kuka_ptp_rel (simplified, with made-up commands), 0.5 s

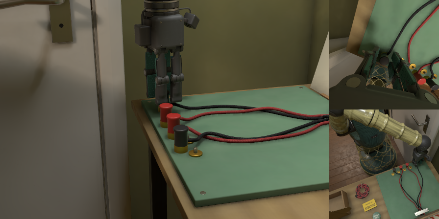R joints 144 -4 47 102 -29 -53 56, 611 183 42, 1 0 -100, 8 -100 0, 35. Torso joints 397. Camera 354 -621 323, 29 89 -36, 95 -31 -2

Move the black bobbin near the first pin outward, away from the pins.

PTP_REL {A1 -0.24, A2 -0.25, A3 -0.20, A4 0.09, A5 -0.05, A6 0.41, A7 0.06}
GRIP(8.5)
